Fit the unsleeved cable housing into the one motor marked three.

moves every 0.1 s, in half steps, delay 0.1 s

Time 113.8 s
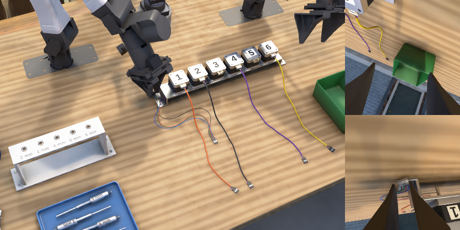C555 R498740433545580460575490565020 L600717460503576435589528537075

hold
R508500494498504496500
R511496493497502495500
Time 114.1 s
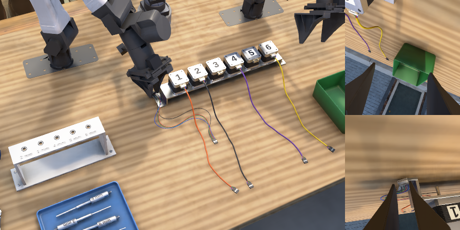C555 R498740433545579460575490565020 L600717460503576435589528537075

R512496495497500495500
hold
hold
R511496493497502495480
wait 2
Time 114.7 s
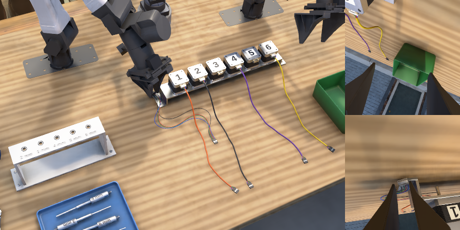C555 R499740433546579460575490565013 L600717460503576435589528537075

hold
R507498495
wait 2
R505464494498498496500
R505430491501498496500
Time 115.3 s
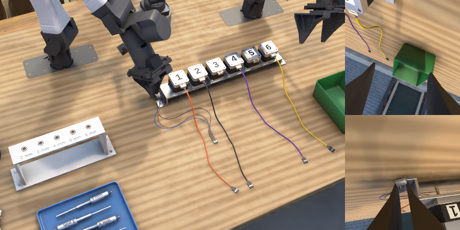C555 R499739433546579460575490565013 L600717460503576435589528537075

R507404482510506501500
R518384473519516505500
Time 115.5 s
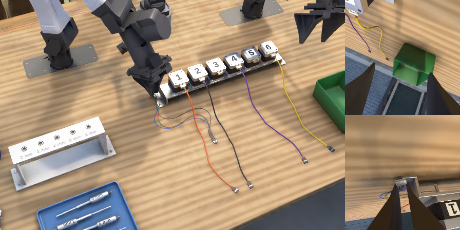C555 R499735432546579460575489565013 L600717460503576435589528537075

R537386468525522511500
R551410477530526517500
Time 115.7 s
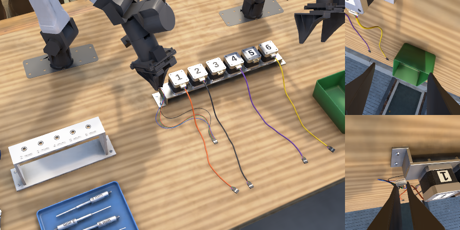C555 R504723427547578459578486561013 L600717460503576435589528537075

R572448492530526523500
R587478505528528526500
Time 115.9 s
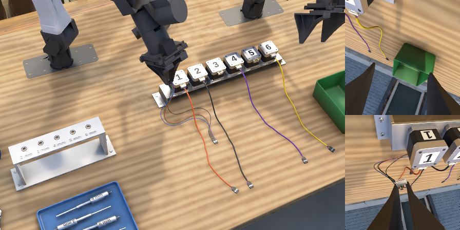C555 R511715424544581460581484556013 L600717460503576435589528537075

R600500521526530525500
R607514535525530523500
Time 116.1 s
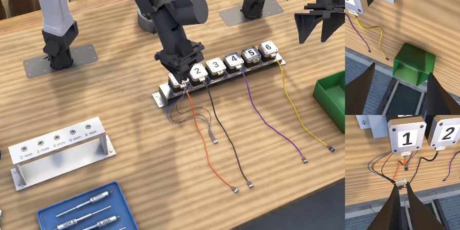C555 R520714424539585463584484551013 L600717460503576435589528537075

R606532545524532521500
R598546548523532519500
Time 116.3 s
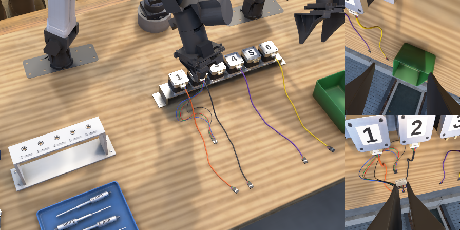C555 R528714426536587465586484548013 L600717460503576435589528537075

R579556549519530518500
R560560543
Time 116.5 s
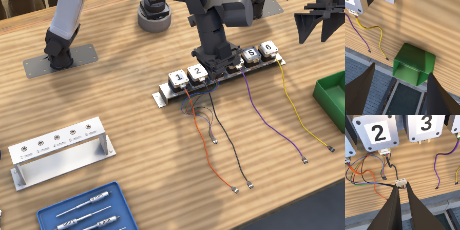C555 R538716429532589468589483542013 L600717460503576435589528537075

R547552532506518508500
R538538517501512498500
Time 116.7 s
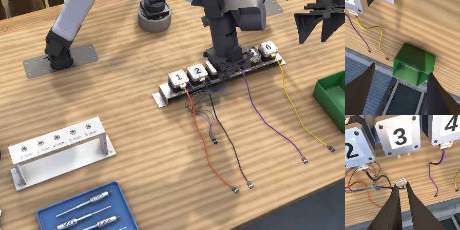C555 R543721433528591470591484537013 L600717460503576435589528537075

R530522505
hold
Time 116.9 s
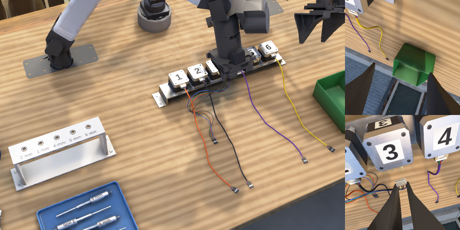C555 R544724435527592471592484535013 L600717460503576435589528537075

R524508494495506493500
hold
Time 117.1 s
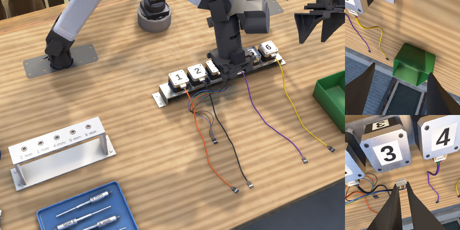C555 R545723435527592471592484534013 L600717460503576435589528537075

hold
hold
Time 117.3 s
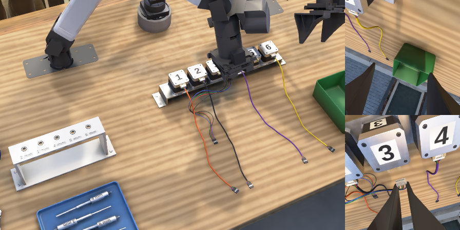C555 R545723435528591470593483534013 L600717460503576435589528537075

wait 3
R511510499496502499500
R491514508496504507500
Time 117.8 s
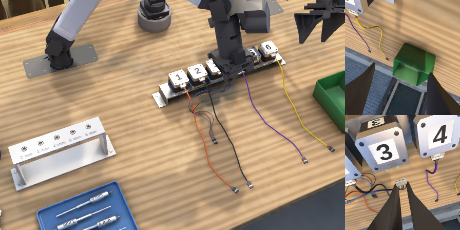C555 R546723434528591470593483534013 L600717460503576435589528537075

R470520520497508516500
R461522525497510519500
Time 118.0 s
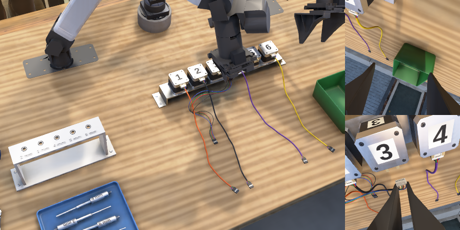C555 R546723435528591470593483533013 L600717460503576435589528537075

R457524526496510520500
R459522518
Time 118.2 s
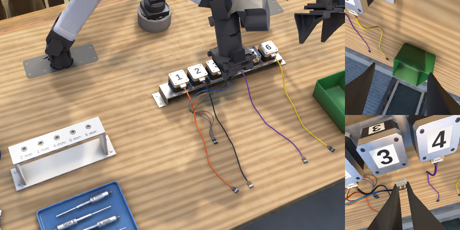C555 R544724437525592469594485532013 L600717460503576435589528537075

R465518510
hold
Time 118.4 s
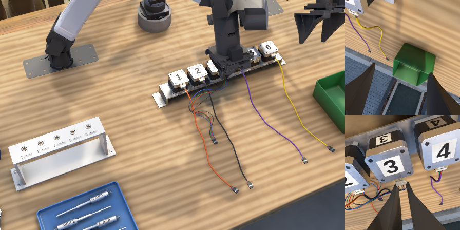C555 R543725438523592468594487531013 L600717460503576435589528537075

R476508503498504512500
hold
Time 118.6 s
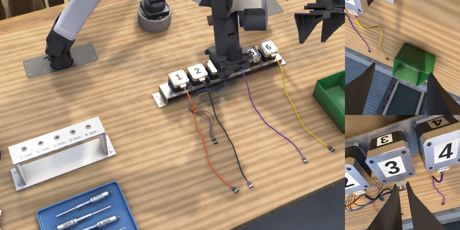C555 R543725437522592468595488530013 L600717460503576435589528537075

R478508505
R477508509499500510500
R472508526507496511500
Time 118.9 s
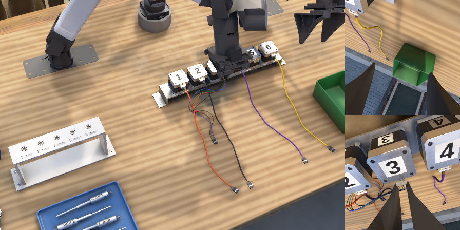C555 R542725437521592467595488530013 L600717460503576435589528537075

R467508548512492513500
R460508569521488515500
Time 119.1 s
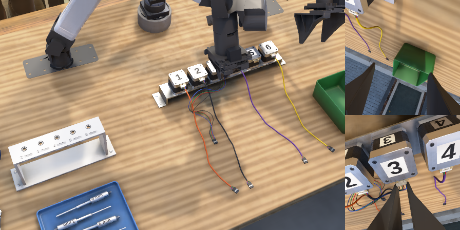C555 R542725438521592468595489530013 L600717460503576435589528537075

R453506583526484516500
R436496582524484521500
R416488578522484527500
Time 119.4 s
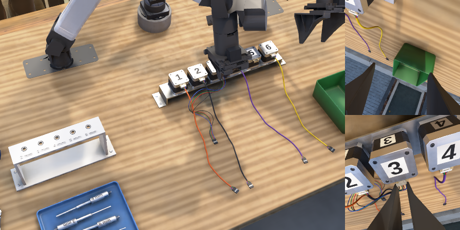C555 R542725438521593469595489530013 L600717460503576435589528537075

R390494575522484539500
R370504576526484550500
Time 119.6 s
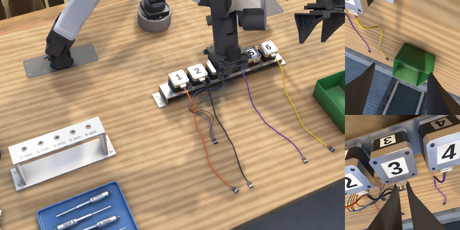C555 R542725438522592468594488531013 L600717460503576435589528537075

R386508595531482544500
R415510617540480534500
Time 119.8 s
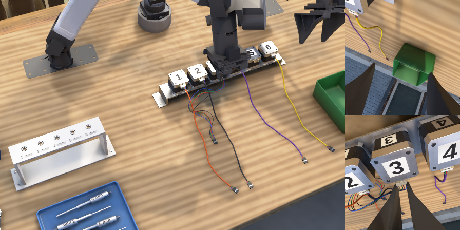C555 R541725438521592468594489531013 L600717460503576435589528537075

R441508641549476523500
R461508661557474514500
R466508665558474512500
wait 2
R472506636548478512500
R478504610538482508500
R486502582527486505500
R492500553519490503500
R497498529508494499500
R500496506501498498500
R510492501498500493500
R518488500498500490500
R520488501499498489500
R520488504499498489500
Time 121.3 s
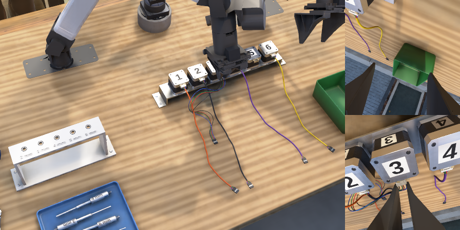C555 R542725437523592467595487530013 L600717460503576435589528537075

hold
hold
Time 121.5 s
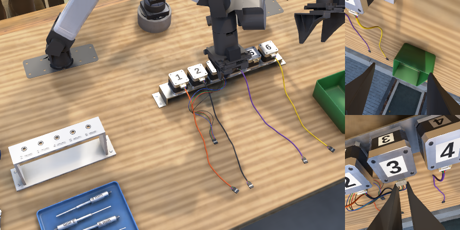C555 R543725437523591467595487530013 L600717460503576435589528537075

hold
R498494530507494498500
R486498554515490504500
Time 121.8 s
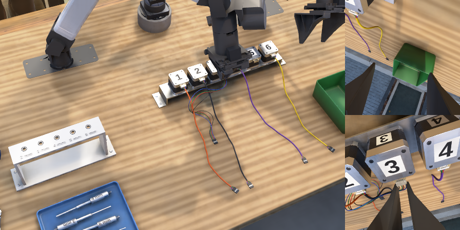C555 R543725437524591467594486530013 L600717460503576435589528537075

R469500574522486511500
R458500587527484515500
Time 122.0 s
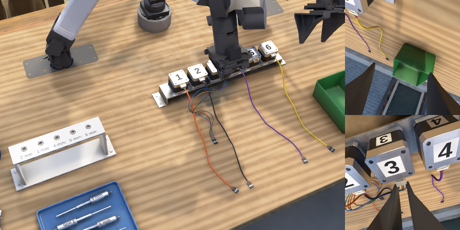C555 R543725438524591467594486531013 L600717460503576435589528537075

R463496602532482511500
R469496618539480509500
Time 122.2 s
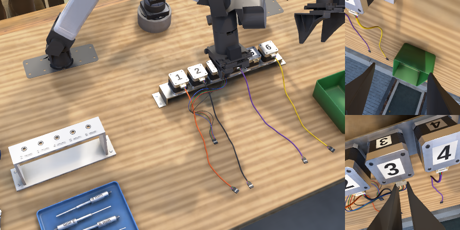C555 R542725439523592468594487531013 L600717460503576435589528537075

R445504621540480521500
R415514622541478535500
R383520621542478549500
R356524622543478560500
R351524620544478563500
R351524620
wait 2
R379510600534482550500
R398498581527484539500
R386498576525484545500
R366500581527482554500
R344512598535480567500
R322522614543478576500
R320524617544478579500
R320524617
R320524617544478579500
hold
R324522613543478576500
R344518598535480567500
R369510581529482556500
R390500559519486545500
R407490542514488536500
R408488538512488536500
R407488542
R412498564522484536500
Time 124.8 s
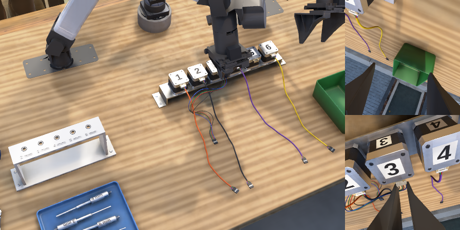C555 R542725439523592468594487531013 L600717460503576435589528537075

R423506592533482533500
R437508622543478526500
R451506647553474521500
R453506652554472520500
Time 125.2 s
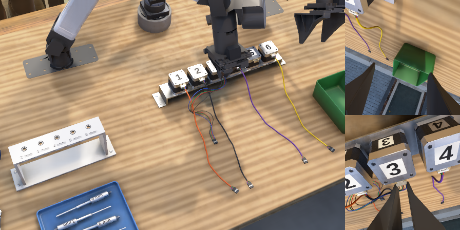C555 R542725439523592468594487531013 L600717460503576435589528537075

hold
R451506647
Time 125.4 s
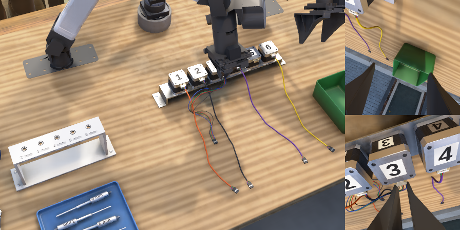C555 R542725440523592469594487532013 L600717460503576435589528537075

hold
R447506649554474522500
R426510660561472533500
R399512676568470547500
R372512693576470559500
R348510704583470570500
